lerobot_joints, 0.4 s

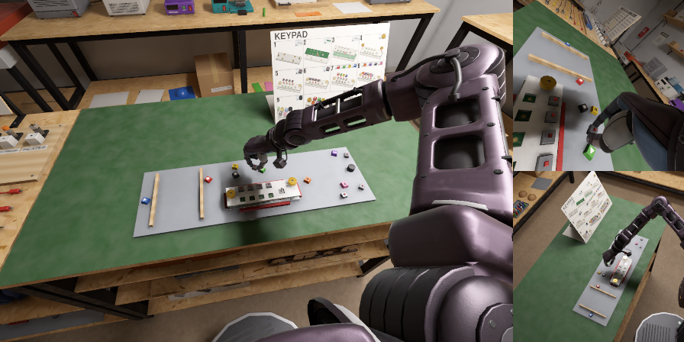R joints 106 53 -139 103 76 -14 20, 507 -195 54, 3 3 -100, 77 64 4, 4, tips 13 26 104, 13 48 105, 5 37 54, -8 34 50, -18 34 45. Torso joints 723. Base. Head -24 52. Camera 121 -32 558, 57 -25 -78, -40 -92 0
{"j1.pos": 105.5, "j2.pos": 53.3, "j3.pos": -139.1, "j4.pos": 103.4, "j5.pos": 75.7, "j6.pos": -13.6, "j7.pos": 19.7, "grip.pos": 5, "thumb_x.pos": 12.5, "thumb_y.pos": 26.2, "thumb_z.pos": 104.3, "index_x.pos": 13.4, "index_y.pos": 48.5, "index_z.pos": 105.2, "middle_x.pos": 5.4, "middle_y.pos": 36.9, "middle_z.pos": 54.5, "ring_x.pos": -8.3, "ring_y.pos": 33.6, "ring_z.pos": 49.6, "little_x.pos": -17.7, "little_y.pos": 33.5, "little_z.pos": 44.5, "t1.pos": 723.4, "forward.pos": 0.0, "left.pos": 0.0, "turn_left.pos": 0.0, "pan.pos": -23.6, "tilt.pos": 51.6}

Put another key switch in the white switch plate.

{"j1.pos": 95.5, "j2.pos": 59.0, "j3.pos": -123.1, "j4.pos": 113.2, "j5.pos": 46.3, "j6.pos": -31.0, "j7.pos": 51.5, "grip.pos": 0, "thumb_x.pos": 13.5, "thumb_y.pos": 33.7, "thumb_z.pos": 102.3, "index_x.pos": 14.1, "index_y.pos": 42.1, "index_z.pos": 102.8, "middle_x.pos": 5.3, "middle_y.pos": 36.8, "middle_z.pos": 54.2, "ring_x.pos": -8.3, "ring_y.pos": 34.6, "ring_z.pos": 48.6, "little_x.pos": -17.7, "little_y.pos": 34.5, "little_z.pos": 43.5, "t1.pos": 723.3, "forward.pos": 0.0, "left.pos": 0.0, "turn_left.pos": 0.0, "pan.pos": -23.5, "tilt.pos": 51.6}
